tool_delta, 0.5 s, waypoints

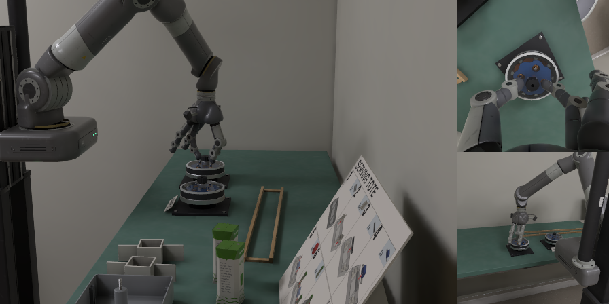R -76 425 1870, -3 100 1, -78 -3 62, 34, tips 0 -30 176, 30 111 167, 0 27 178, -30 113 166. Base. Camera 519, 0 22 98, 100 0 0

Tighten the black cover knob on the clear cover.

R501501500501504381501t500499500i500512490m500501500r500511491 B499500500
